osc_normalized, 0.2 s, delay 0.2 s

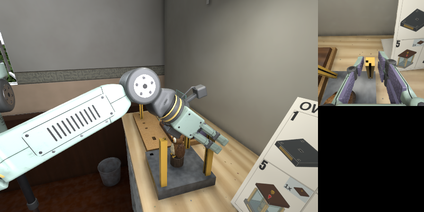R 887 -191 146, 76 13 -64, 16 -99 0, 34. Base. Camera 705 -533 378, 11 93 -35, 99 -12 -1

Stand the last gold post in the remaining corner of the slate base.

[0.000, 0.000, 0.094, 0.000, 0.000, 0.000, 0.44, 0.000, 0.000, 0.000]
